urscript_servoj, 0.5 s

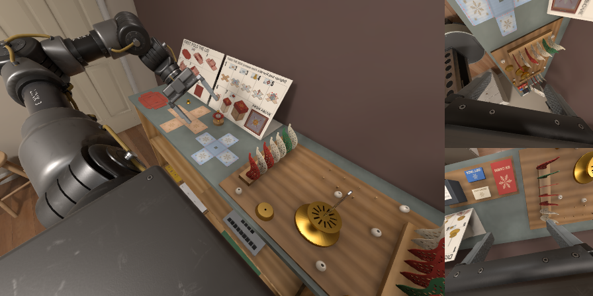R joints 133 -8 123 79 74 47 -155, 564 -386 348, 0 0 -100, 0 100 0, 110. L joints 31 99 -20 110 -63 46 -1, 392 459 270, 23 -68 -70, 75 -33 58, 110. Torso joints 757. Base. Camera 106 58 593, 48 50 -72, 72 -69 0
servoj([2.3266, -0.1314, 2.1502, 1.3752, 1.2967, 0.8179, -2.7037]) # right
rq_move(0) # right
servoj([0.5397, 1.7338, -0.3504, 1.9141, -1.0927, 0.8049, -0.0215]) # left
rq_move(0) # left
set_torso([0.757])
set_base([0.000, 0.000, 0.0000])

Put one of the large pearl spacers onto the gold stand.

servoj([0.8033, 1.4923, -0.5681, 1.9426, -1.0199, 0.7994, -0.7935]) # left
set_base([0.000, 0.000, -0.0005])
